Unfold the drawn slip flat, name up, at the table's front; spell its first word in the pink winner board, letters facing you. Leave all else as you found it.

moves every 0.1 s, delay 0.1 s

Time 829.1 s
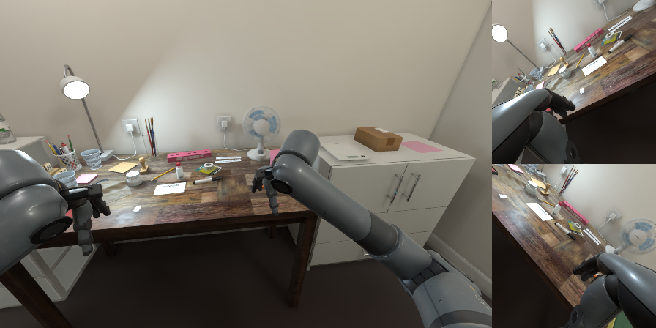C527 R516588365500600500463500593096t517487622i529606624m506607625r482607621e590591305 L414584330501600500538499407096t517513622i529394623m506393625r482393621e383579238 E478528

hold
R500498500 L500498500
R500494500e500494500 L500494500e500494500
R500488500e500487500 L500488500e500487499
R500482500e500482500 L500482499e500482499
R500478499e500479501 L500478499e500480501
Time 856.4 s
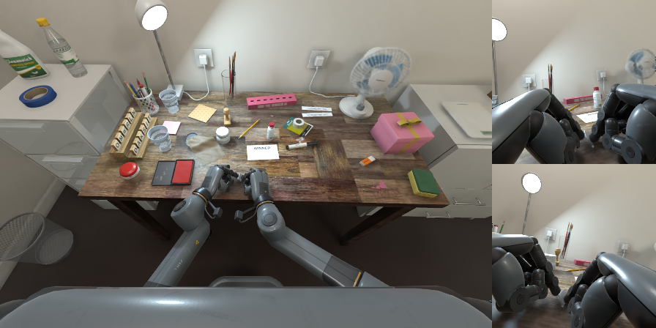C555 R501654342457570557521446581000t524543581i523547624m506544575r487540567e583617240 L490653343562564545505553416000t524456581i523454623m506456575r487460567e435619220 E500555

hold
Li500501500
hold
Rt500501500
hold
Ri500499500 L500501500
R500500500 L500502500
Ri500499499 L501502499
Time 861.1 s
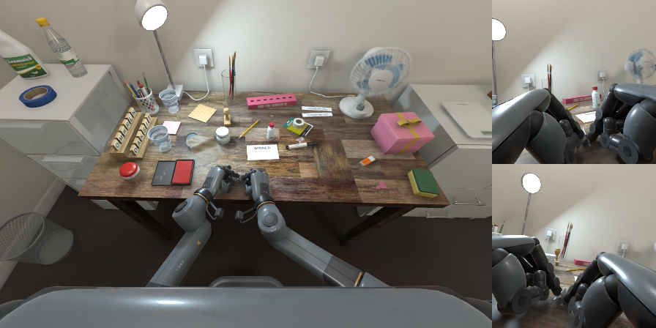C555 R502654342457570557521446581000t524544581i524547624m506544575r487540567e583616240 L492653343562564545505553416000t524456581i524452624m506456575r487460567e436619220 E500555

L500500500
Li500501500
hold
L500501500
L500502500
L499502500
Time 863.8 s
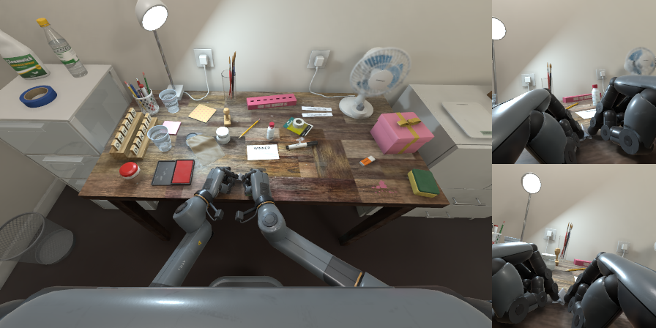C555 R502654342457570557521446581000t524544581i524548624m506544575r487540567e583616240 L491655343562564545505554416000t524456581i524452624m506456575r487460567e438619220 E500555

R500500501i500501500 Li500503499
R501498501
R503496502
R503493504
R501490505 Li500503499
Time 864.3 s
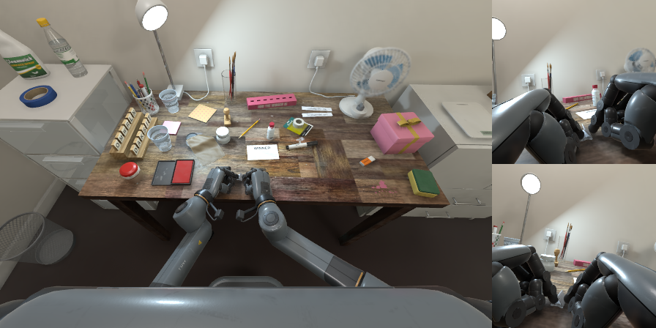C555 R502652343457570557521446581000t524544581i524548624m506544575r487540567e584616240 L491655343562564545505554416000t524456581i524452624m506456575r487460567e438619221 E500555

R497491506
R493493506
R490496506 Li500504499
R489499505
R492502503
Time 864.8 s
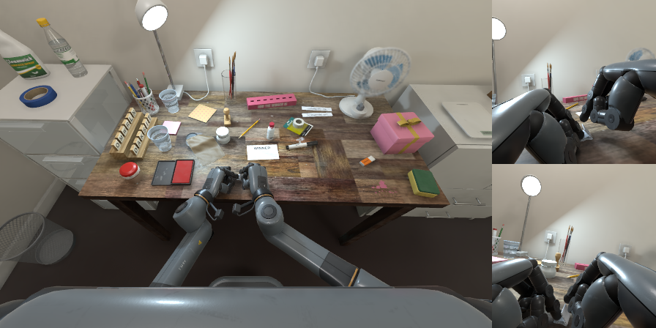C555 R498649346457570557521446581000t524544581i524548624m506544575r487540567e580617242 L491655343562564545505554416000t524456581i524453624m506456575r487460567e438619221 E500555

R494504502
R497505501 Li500504498
R499505500 Li500505498
Li500504499
R501500500 Li500502499
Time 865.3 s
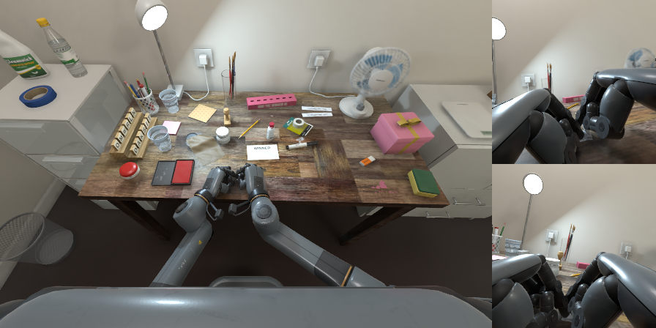C555 R497652346457570557521446581000t524544581i524548624m506544575r487540567e579618243 L491655343562564545505554416000t524456581i523453624m506456575r487460567e438619221 E500555

R502499499 Li500504498
R503500499
R503500500 Li500503499
R503500500 Li500502499
R502500499 Li500503499
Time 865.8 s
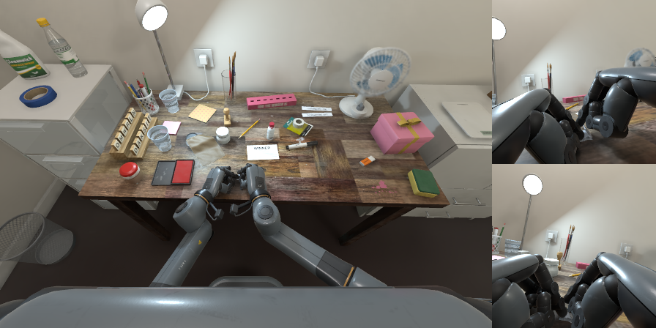C555 R498651346457569557521446581000t524544581i524548624m506544575r487540567e580618242 L491655343562564545505554416000t524456581i523453624m506456575r487460567e438619221 E500555

R501500500
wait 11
Ri500502501
Li500504498
Ri500501500
Ri500499500
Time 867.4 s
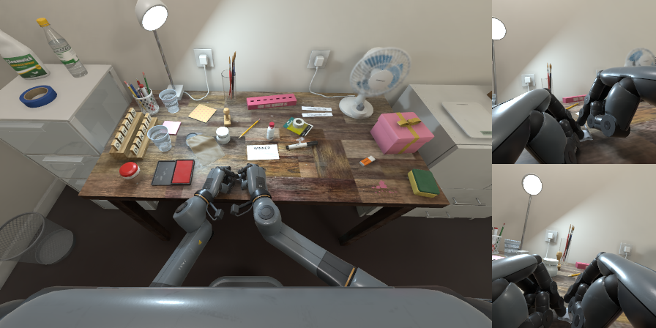C555 R498651346457570557521446581000t524544581i524549624m506544575r487540567e580617242 L491655343562564545505554416000t524456581i524453624m506456575r487460567e438619221 E500555

Li500505498
Ri500499500 Li500506498
R502500499
R503500499
R504501499 Li500504498
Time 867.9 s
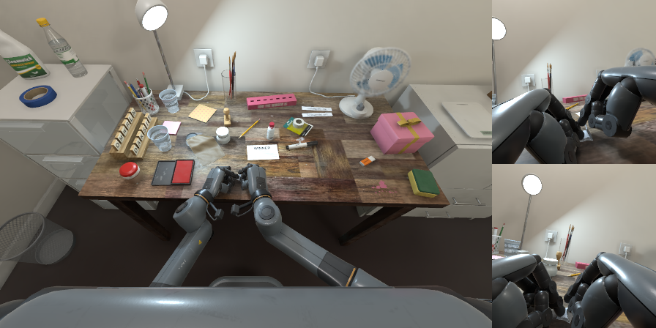C555 R499651345457570557521446581000t524544581i524548624m506544575r487540567e581617241 L491655343562564545505554416000t524456581i523453624m506456575r487460567e438619221 E500555

R504501499
R504501498
R504501498 Li500503499
R504502498 Li500502499
R504502498 Li500503499
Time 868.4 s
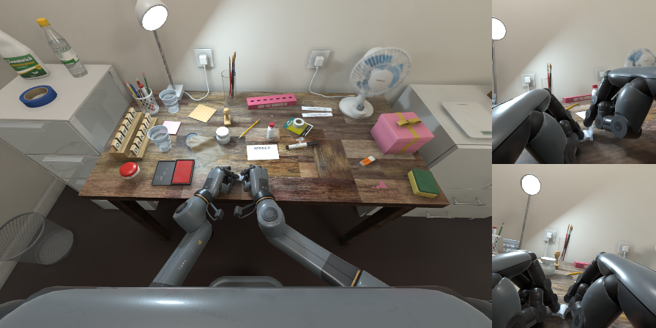C555 R501652344457570557521446581000t524544581i524548624m506544575r487540567e583617240 L491655343562564545505554416000t524456581i523453624m506456575r487460567e438619221 E500555

R503503498
R503503498 L500503500
R503504498
R503504499
R502504499
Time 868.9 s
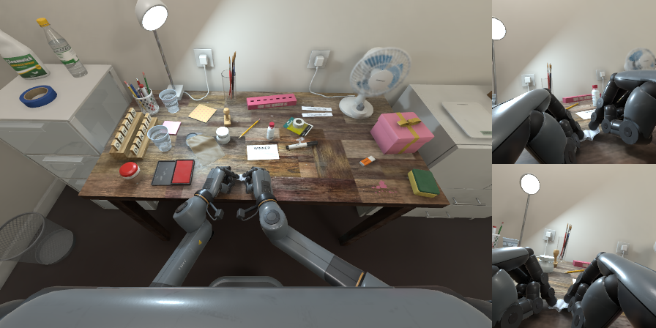C555 R503653343457569557521446581000t524544581i524548624m506544575r487540567e584616239 L491655343562564545505554416000t524456581i523453624m506456575r487460567e438619221 E500555

R501503499i500499500
hold
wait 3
Li500504498
hold
hold
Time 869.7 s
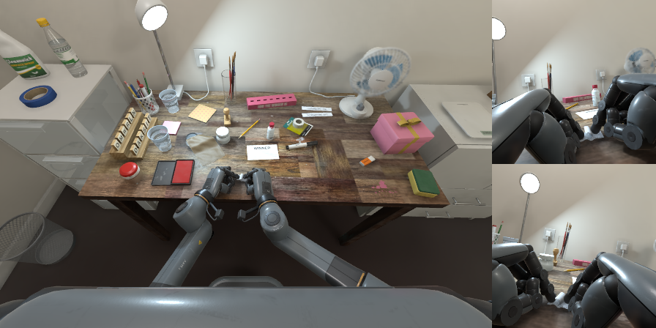C555 R503654343457570557521446581000t524544581i523547624m506544575r487540567e584616239 L491655343562564545505554416000t524456581i523453624m506456575r487460567e438619220 E500555

Li500505498
Li500506498
hold
hold
Li500504498
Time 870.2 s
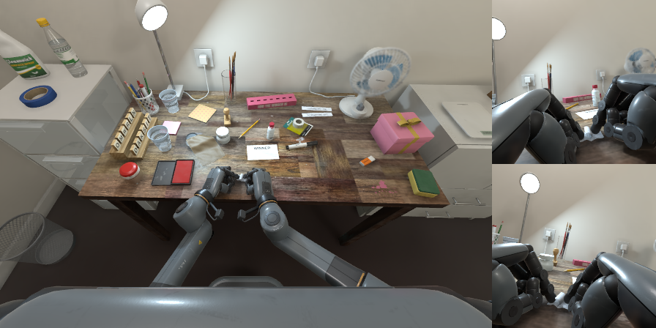C555 R503654343457570557521446581000t524544581i523547624m506544575r487540567e584616239 L491655343562564545505554416000t524456581i523453624m506456575r487460567e438619221 E500555

hold
hold
Li500502499
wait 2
R500501500
R500502500
R500503500
R499502501 Li500501500
R499502501 L500502500
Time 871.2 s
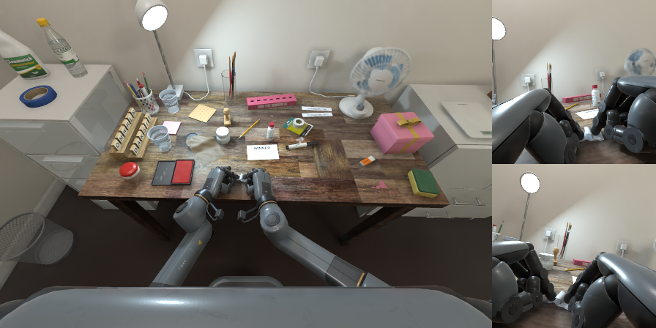C555 R503655343457569557521446581000t524544581i524547624m506544575r487540567e584616240 L491655343562564545505554416000t524457581i523453624m506456575r487460567e438619221 E500555

Ri500499500 L500501500i500502499
R500501500 L500500500i500503499
L500499501
hold
L501500500
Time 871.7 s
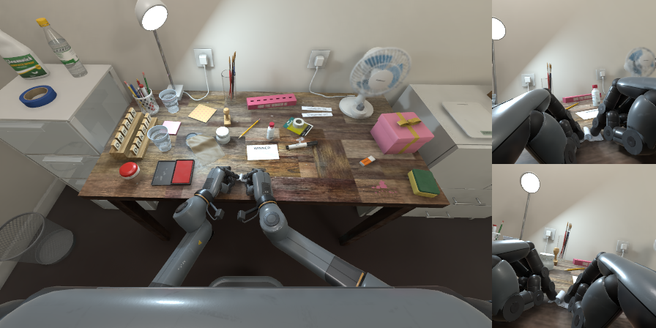C555 R503655343457569557521446581000t524544581i524548624m506544575r487540567e584616239 L491655343562564545505554416000t524456581i523454624m506456575r487460567e437619220 E500555

L501499500
Ri500498499 L501499500
L501499501
L502498500i500501500
Ri500499500 L502497500i500499500
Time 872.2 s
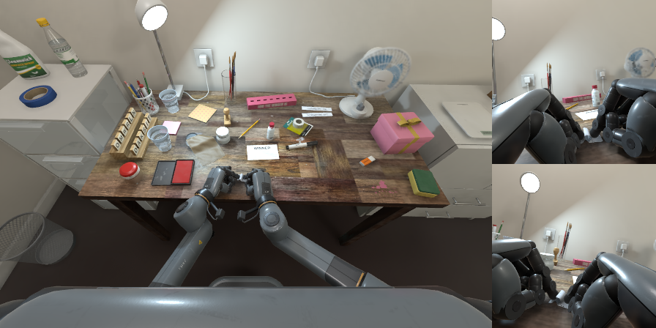C555 R503655343457569557521446581000t524544581i523547624m506544575r487540567e584616239 L492654343562564545505554416000t524456581i523453624m506456575r487460567e437619220 E500555

L502498500
L502498500
Ri500498499 L502498500i500499500
hold
L501499500
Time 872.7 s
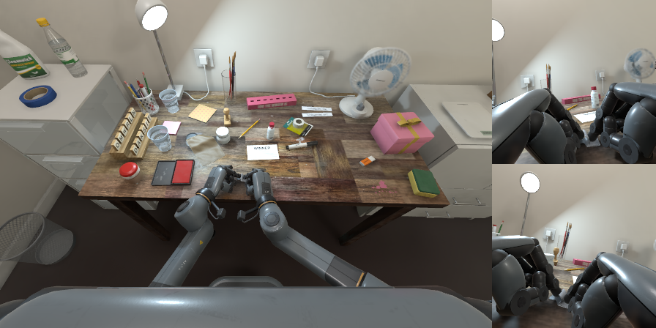C555 R503655343457569557521446581000t524544581i523547624m506544575r487540567e584616239 L493653343562564545505554416000t524457581i523453624m506456575r487460567e437619221 E500555

Ri500499500
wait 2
L500500500
L501499500
Ri500498499 L502498500
L502498500
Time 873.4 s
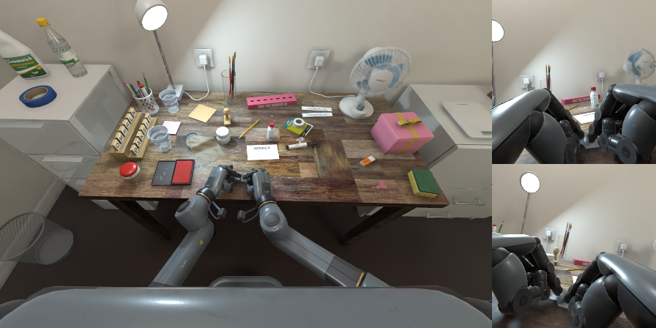C555 R503655343457569557521446581000t524544581i524547624m506544575r487540567e584616239 L493652343562564545505554416000t524457581i523453624m506456575r487460567e437619220 E500555

L502499500
Ri500499500 L503500500
hold
L502500500
Li500498501
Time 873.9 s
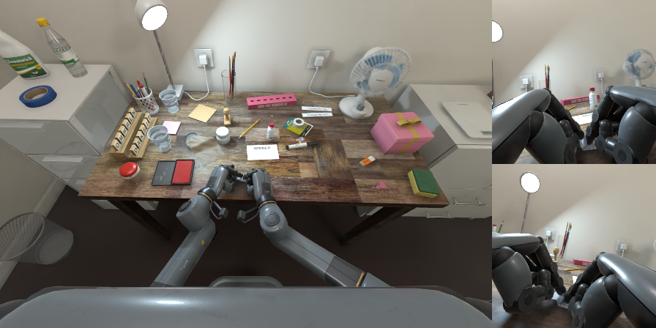C555 R503655343457569557521446581000t524544581i524547624m506544575r487540567e584616239 L495652343562564545505554416000t524457581i523453624m506456575r487460567e438619220 E500555

L500500500
Ri500498499 L498500500i500499500
L497500501
L496500501i500501500
Ri500499500 L495501501i500499500
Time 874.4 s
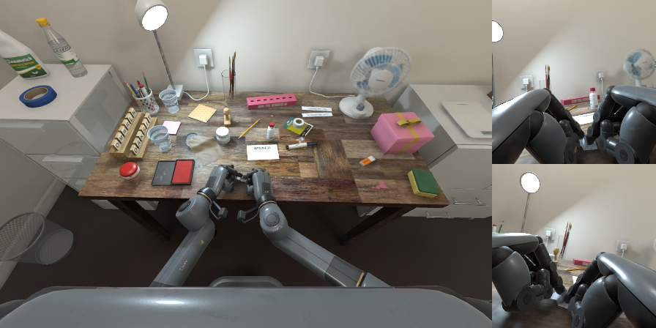C555 R503655343457569557521446581000t524543581i523547624m506544575r487540567e584616239 L494652343562564545505554416000t524456581i524453624m506456575r487460567e437619221 E500555

L495501501i500501500
L496502501
hold
Ri500498499
L500500500
hold
Ri500499499
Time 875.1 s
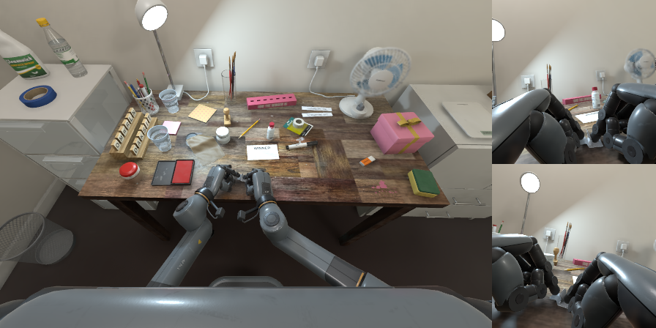C555 R503655343457569557521446581000t524543581i523547624m506544575r487540567e584616239 L492653344562564545505554416000t524456581i523453624m506456575r487460567e436619221 E500555

Ri500500499 L500501500
L501502500
L500502500
L499503500
L499503500
L499502500
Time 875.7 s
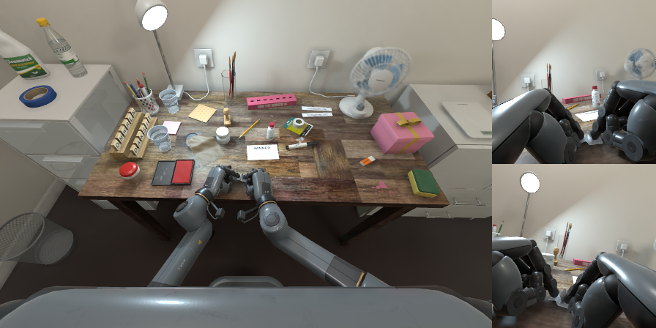C555 R503655343457569557521446581000t524543581i523547624m506544575r487540567e584616239 L492654344562564545505554416000t524456581i523453624m506456575r487460567e437619221 E500555

Ri500501500 L499502501
L499503501
Ri500502500
L500502500
R500499500i500502500 L500503500
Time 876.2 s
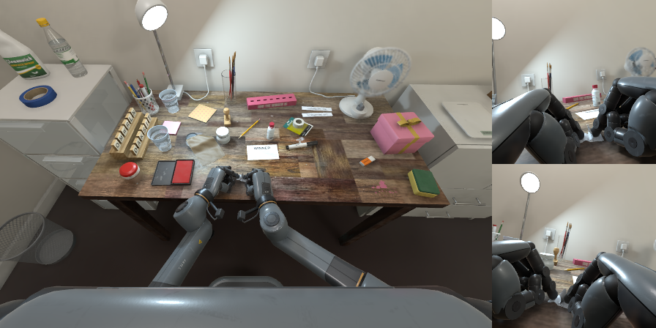C555 R503655343457569557521446581000t524543581i524548624m506544575r487540567e584616239 L491655344562564545505554416000t524456581i523453624m506456575r487460567e438619221 E500555

R500498500i500502500
R501497501i500503500 L500503500
R501495501i500501500
R502494500
R503495500
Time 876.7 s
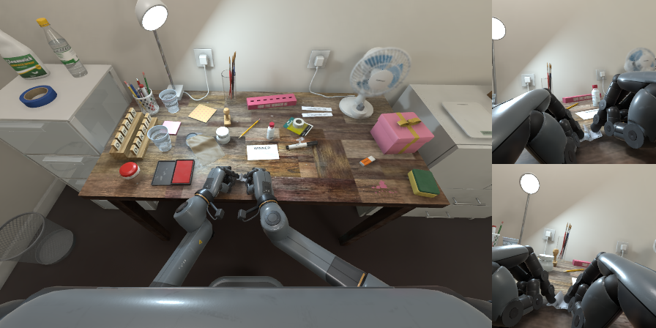C555 R504653343457570557521446581000t524543581i524547624m506544575r487540567e585616239 L491655344562564545505554416000t524456581i524452624m506456575r487460567e438620221 E500555

R504495500 Li500502499
R505495499
Li500503499
Li500500501
Li500501500
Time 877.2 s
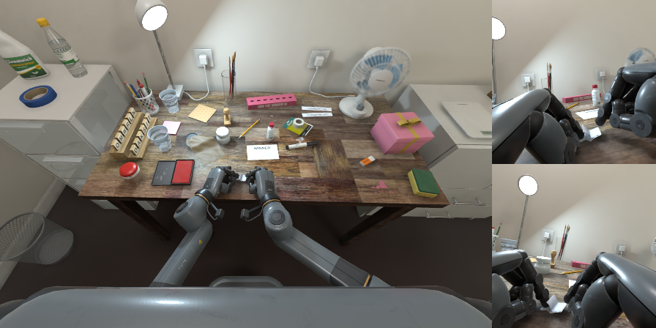C555 R505651342457570557521446581000t524543581i524547624m506544575r487540567e586615238 L491655344562564545505554416000t524456581i524452624m506456575r487460567e438620221 E500555

R500500501 Li500503499
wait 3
Li500504498
hold
hold
Li499506498
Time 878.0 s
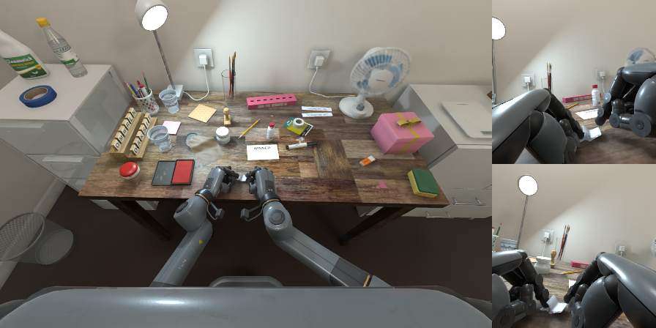C555 R505651342457570557521446581000t524543581i524547624m506544575r487540567e586615238 L491655344562564545505554416000t524456581i524452624m506456575r487460567e438620221 E500555

R499499502 Li500505498
R496497504 Li499507498
R492496506 Li500504498
R488497508
R487499508e491503510 Li500505498
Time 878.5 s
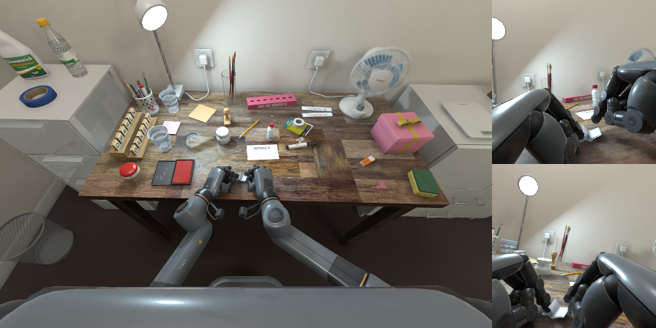C555 R503650344457569557521446581000t524543581i524547624m506544575r487540567e583617240 L491655344562564545505554416000t524456581i523453624m506456575r487460567e438620221 E500555

R488501506e492502509 Li500502499
R490502504e492502506
R492504502e494502504 Li500503499
R495504501 Li500501499
R498505500 Li500502499
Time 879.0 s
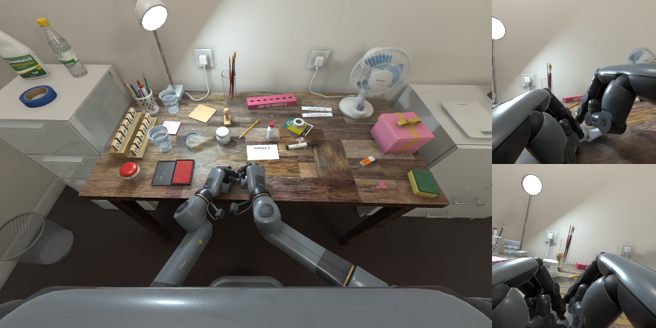C555 R497651347457569557521446581000t524543581i524547624m506544575r487540567e579618243 L491655344562564545505554416000t524456581i524452624m506456575r487460567e438620221 E500555

R500504500 Li500503499
R501502500 Li500500499
R502500499 Li499507497
R503499499 Li500503498
R503499498 Li499509496
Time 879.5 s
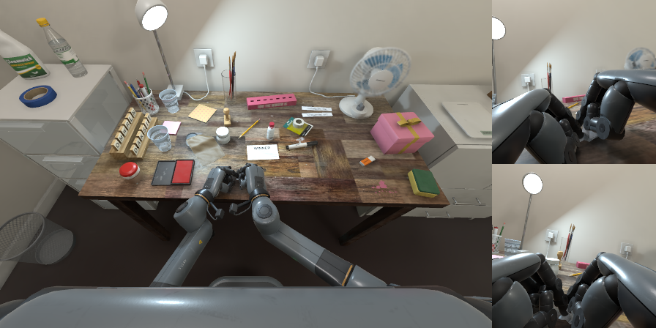C555 R498652346457570557521446581000t524543581i524548624m506544575r487540567e580617243 L491655344562564545505554416000t524456581i524452624m506456575r487460567e438620221 E500555

R503499498 Li499510496
R504499498 Li499511496
R504500498 Li499507497
R503501498 Li499510495
hold
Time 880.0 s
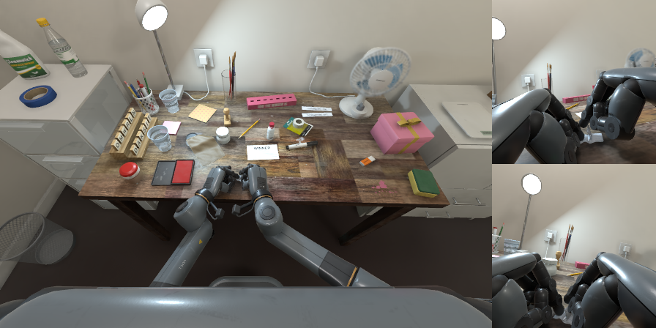C555 R500651345457570557521446581000t524543581i524547624m506544575r487540567e582617242 L491655344562564545505554416000t524456581i523455623m506456575r487460567e438620221 E500555

hold
hold
R502500499 Li499509495
R504501497
R504502496
R504503496 Li499509495
